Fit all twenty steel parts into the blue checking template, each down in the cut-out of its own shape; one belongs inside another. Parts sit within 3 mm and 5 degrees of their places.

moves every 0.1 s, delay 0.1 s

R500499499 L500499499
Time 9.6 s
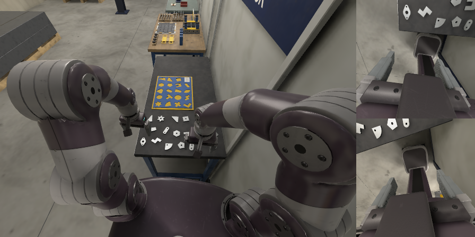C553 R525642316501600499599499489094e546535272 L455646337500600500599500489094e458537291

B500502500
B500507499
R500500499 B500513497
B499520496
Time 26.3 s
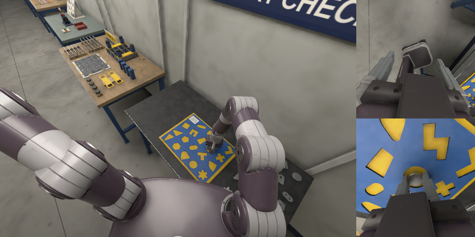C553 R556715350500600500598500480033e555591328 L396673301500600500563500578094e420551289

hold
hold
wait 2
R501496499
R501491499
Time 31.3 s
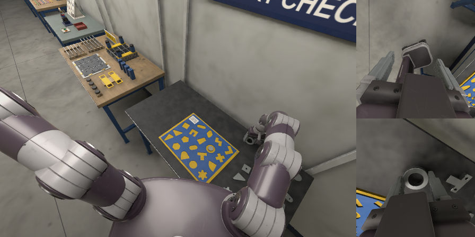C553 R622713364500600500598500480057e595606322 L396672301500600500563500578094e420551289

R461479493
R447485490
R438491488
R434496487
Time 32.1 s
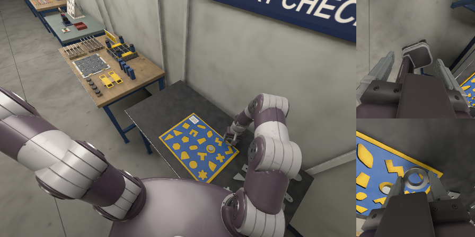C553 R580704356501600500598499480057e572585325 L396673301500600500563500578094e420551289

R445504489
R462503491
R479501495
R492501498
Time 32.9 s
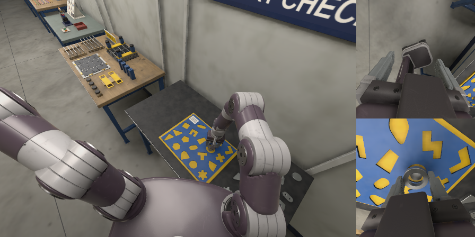C553 R556706351500600500598500481057e555584326 L396673301500600500563500578094e420551289

hold
R500504496
R500509493
R500510493
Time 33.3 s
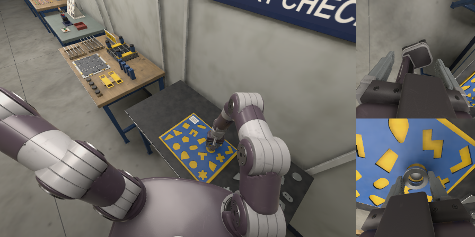C553 R556707351500600500598500481057e555584326 L396673301500600500563500578094e420551289

R500509496e500507506 Le501500500
R500507498
R501504500
R501503499
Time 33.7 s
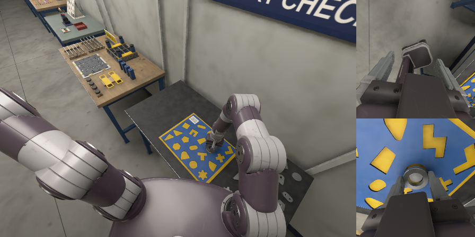C553 R555711350500600500598500481057e555588328 L396673301500600500563500578094e420551289

R501503498
hold
R501500499
hold
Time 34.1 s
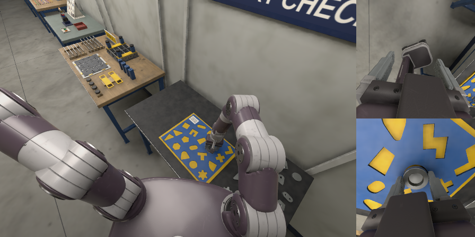C553 R555713349500600500598500481057e555589328 L396673301500600500563500578094e420551289

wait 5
R501499499
hold
hold
R501499499
hold
R501500500
hold
R501501499
R501502499
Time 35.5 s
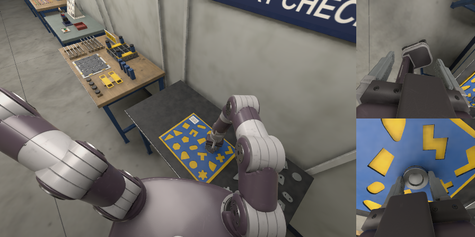C553 R556713350500600500598500481057e555590328 L396673301500600500563500578094e420551289

R501503499
R501502499
hold
hold
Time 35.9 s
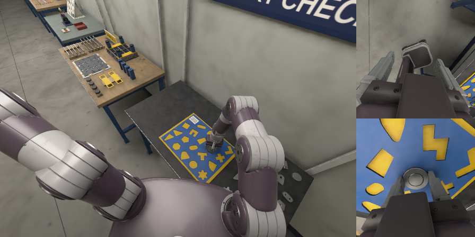C553 R556715350500600500598500481057e555591329 L396673301500600500563500578094e420551289

hold
R501500499500500500510
hold
hold
hold
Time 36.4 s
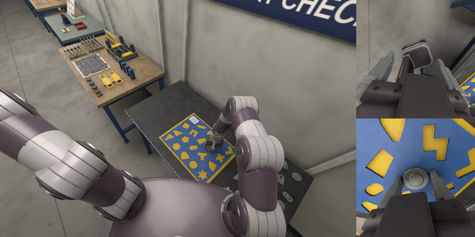C553 R556715350500600500598500481067e556591329 L396673301500600500563500578094e420551289

R500499498
hold
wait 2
R501496499
R501491499
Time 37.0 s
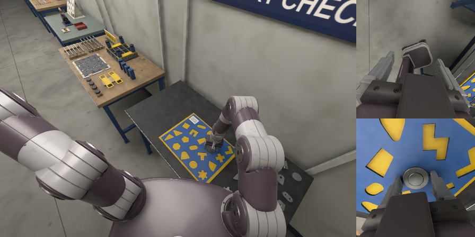C553 R556715350500600500598500481067e555591329 L396673301500600500563500578094e420551289

R503486498
R507483497
R521483492
R537485487500500500505
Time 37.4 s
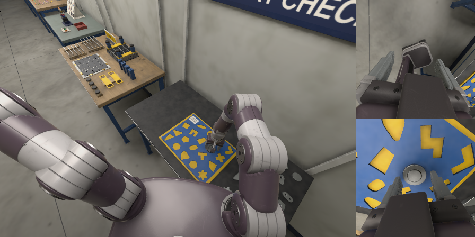C553 R557710349500600500598500481067e556586327 L396673301500600500563500578094e420551289

R551490481
R559494478
R562497477500499499500
R563498477500499499500
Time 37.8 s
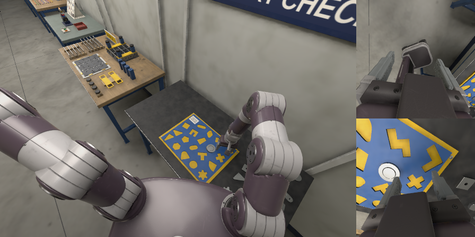C553 R576705343499600500598501481072e571581323 L396673301500600500563500578094e420551289

R563500476 L500499499
R563502476
R563504476
R563505477
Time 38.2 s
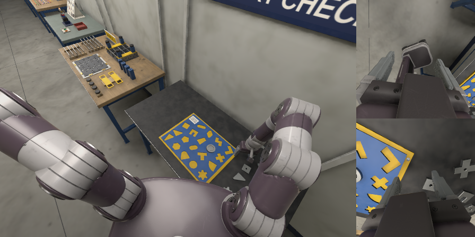C553 R602705334499600500598501482072e591582315 L396673301500600500563500578094e420551289

R559505478
R552505480
R537504485
R521502491
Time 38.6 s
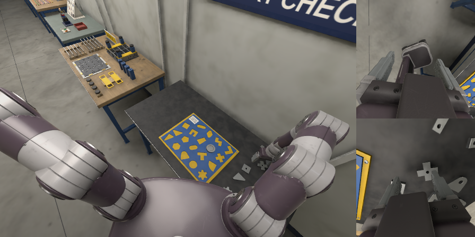C553 R626708326499600500598501482072e606587306 L396673301500600500563500578094e420551289

R509500497
hold
R500499499500499499500
hold
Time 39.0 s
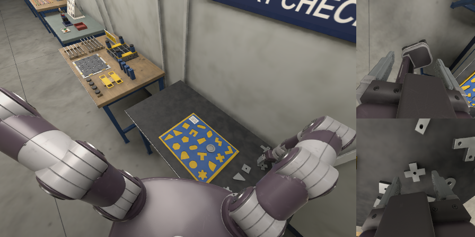C553 R631708324499600500598501482072e609588304 L396673301500600500563500578094e420551289

R500500499500500500500
hold
hold
R499505499
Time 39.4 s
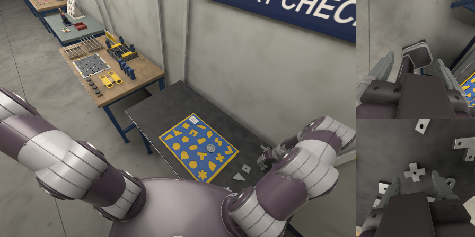C553 R631708323500600500598500482072e609588304 L396673301500600500563500578094e420551289

R498511499500499500500
R498516499
R499517499
R500513499
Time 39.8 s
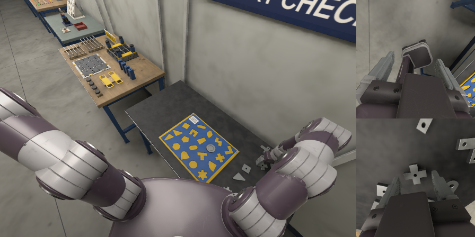C553 R631713323500600500599500483072e609592305 L396673301500600500563500578094e420551289

R500507499
hold
hold
R499499499500500500474
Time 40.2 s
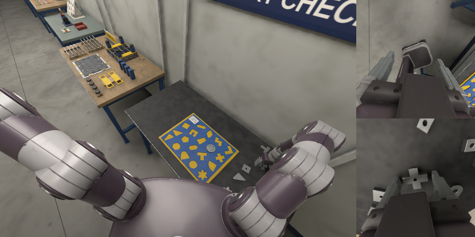C553 R631717323500600500599500483072e610596305 L396673301500600500563500578094e420551289

hold
hold
hold
hold
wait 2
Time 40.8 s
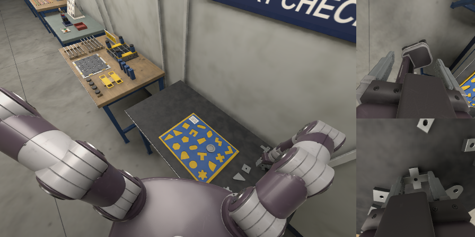C553 R631717323500600500599500483055e610596305 L396673301500600500563500578094e420551289

hold
R499500500
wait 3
R500495499
R499489499
R498481500
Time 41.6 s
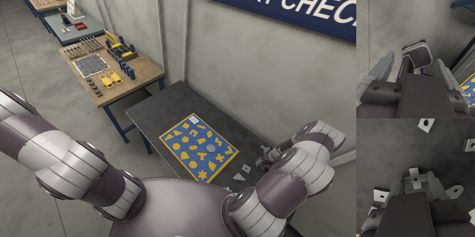C553 R630716323499600500599500483055e610595305 L396673301500600500563500578094e420551289

R493477501500499500500
R480476504500496500500
R464479508500494500500
R450486511500492500500
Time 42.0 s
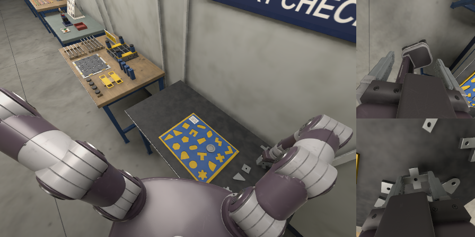C553 R627708324500600500599500485055e606587305 L396672301500600500563500578094e420551289

R442492513500490500500
R438496513500489501500
R437498513500489501500
R438501513500490501500
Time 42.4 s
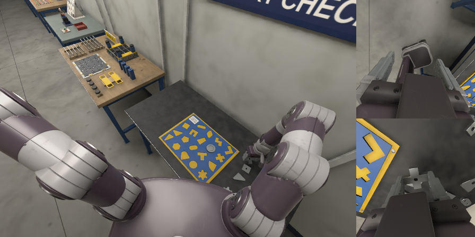C553 R604704329501600500600499499055e592580312 L396673301500600500563500578094e420551289

R438502512500490501500
R442503512500490501500
R448504510500491501500
R464503507501494501500
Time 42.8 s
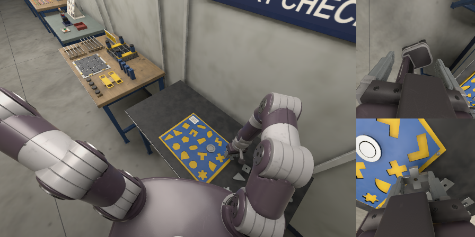C553 R579705334501600499599499514055e574580320 L396673301500600500563500578094e420551289

R480502504501496501500
R492501501
hold
hold
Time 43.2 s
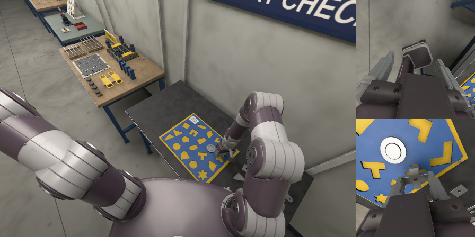C553 R568706336500600500598500520055e566581322 L396673301500600500563500578094e420551289

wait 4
R501499499
hold
hold
hold
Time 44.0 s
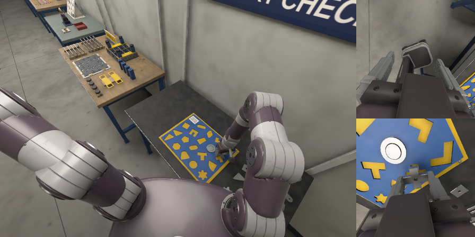C553 R568706337500600500598500520055e566581322 L396673301500600500563500578094e420551289

R501505495
R502512492
R502514493
R501512496
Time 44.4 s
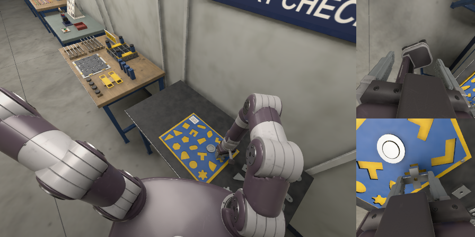C553 R569710335500600500598500520055e566583323 L396673301500600500563500578094e420551289

R500508498
R500505498
R500504499
R501503499
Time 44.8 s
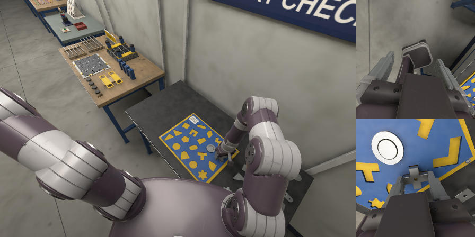C553 R569713334500600500598500520055e567587324 L396673301500600500563500578094e420551289

R501502499e499504497 Le500499500
Re499503497
R500500499
hold
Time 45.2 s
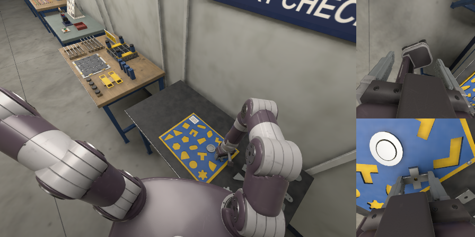C553 R569714335500600500598500520055e567588323 L396672301500600500563500578094e420551289

hold
R501500499500500500510
hold
hold
R500499499
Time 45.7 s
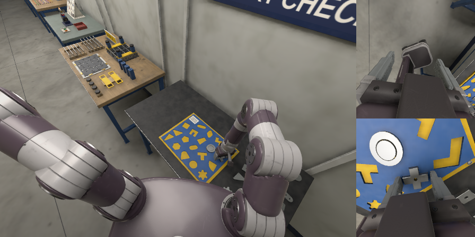C553 R569715335500600500598500520065e567589323 L396672301500600500563500578094e420551289

hold
hold
hold
R501496499
R501491499
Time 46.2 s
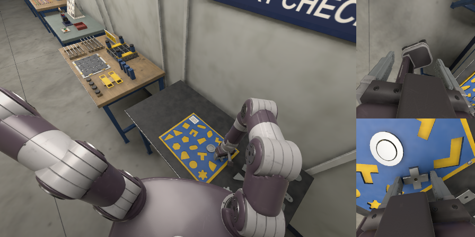C553 R569714335500600500598500520065e567588323 L396672301500600500563500578094e420551289

R503486497500501500500
R507483494500503500500
R520483486500509500500
R536485476500515500500
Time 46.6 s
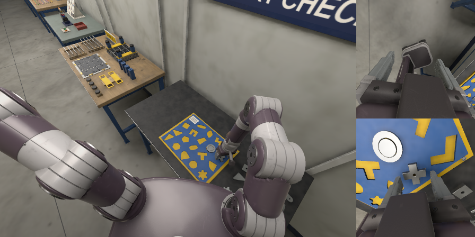C553 R570709334500600500598500518065e568584321 L396673301500600500563500578094e420551289

R550489466500521500500e539490470 Le499500500
R558494460500525500500
R562498457500526500500
R562501457500526500500
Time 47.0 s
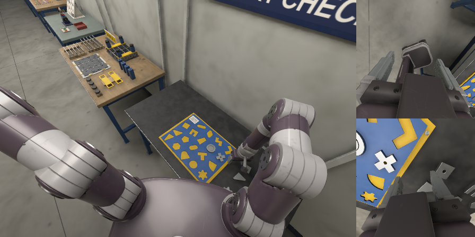C553 R589704322500600500599500490065e583578310 L396672301500600500563500578094e420551289

R562503457500527500500
R562505457500526500500
R558507458499525499500
R551507463499522499500
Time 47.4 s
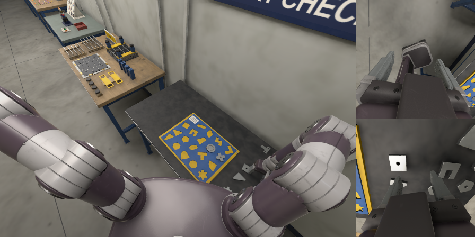C553 R614705305499600501589501454065e603580295 L396672301500600500563500578094e420551289

R536505474499515499500
R521503485499509499500
R508501493
hold
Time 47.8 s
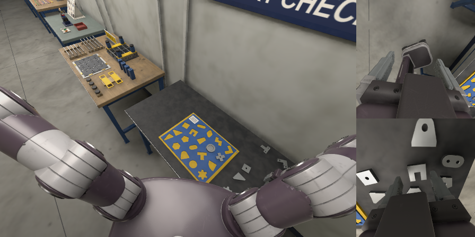C553 R630708295499600500575501434065e612584286 L396672302500600500563500578094e419551289

hold
hold
hold
hold
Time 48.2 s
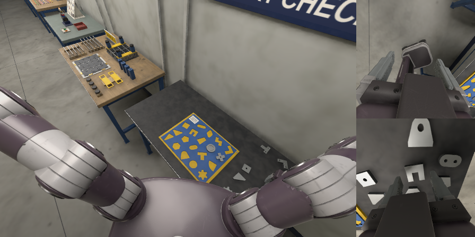C553 R631708294500600500575500434065e613584285 L396672301500600500563500578094e420551289

hold
R500499501
hold
hold
hold
